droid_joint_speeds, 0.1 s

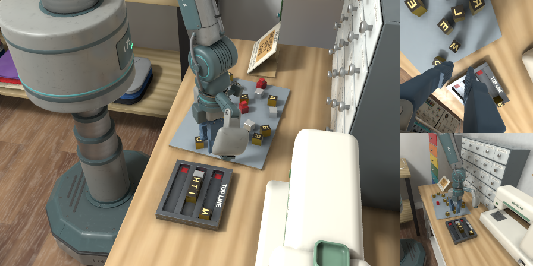R joints 39 52 105 -1 22 112, 441 -340 832, 1 -2 -100, 49 -87 2, 28. Torso joints 266. Camera 489 -1059 1581, -8 71 -70, 100 9 -2

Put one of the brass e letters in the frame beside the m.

[-0.36, -0.03, 0.22, 0.04, -0.18, 1.68, 0.69, 0.000]
